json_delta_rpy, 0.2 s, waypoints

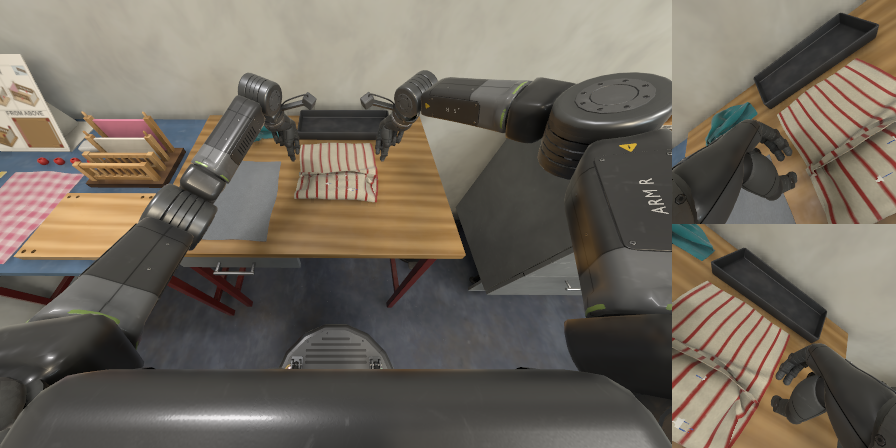R 650 -142 888, -21 8 -97, 98 0 -21, 22, tips 15 28 124, 24 65 125, 7 65 126, -10 40 66, -21 39 59. L 650 131 888, -20 -9 -98, -98 0 20, 23, tips 15 -28 124, 24 -65 125, 7 -65 125, -10 -40 66, -21 -39 60. Base. Head 0 54. Camera 91 0 1357, 54 0 -84, 0 -100 0

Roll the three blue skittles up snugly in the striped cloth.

{"right": {"position": {"x": 0.0, "y": -0.1, "z": 0.0}, "thumb": {"thumb_x": 0.3, "thumb_y": 0.1, "thumb_z": -0.4}, "index": {"index_x": 0.1, "index_y": 0.2, "index_z": 0.1}, "middle": {"middle_x": 0.0, "middle_y": -0.1, "middle_z": 0.0}, "ring": {"ring_x": 0.0, "ring_y": -0.7, "ring_z": -0.7}, "little": {"little_x": 0.2, "little_y": 0.0, "little_z": 0.1}}, "left": {"position": {"x": -0.1, "y": -0.1, "z": -0.1}, "thumb": {"thumb_x": 8.5, "thumb_y": -4.5, "thumb_z": 0.0}, "index": {"index_x": 0.5, "index_y": -8.0, "index_z": 1.0}, "middle": {"middle_x": 0.0, "middle_y": -3.5, "middle_z": 1.0}, "ring": {"ring_x": 0.0, "ring_y": 0.0, "ring_z": 1.1}, "little": {"little_x": 0.2, "little_y": 0.0, "little_z": 0.1}}, "base": {"forward": 0.2, "left": 0.0, "turn_left": 0.0}}
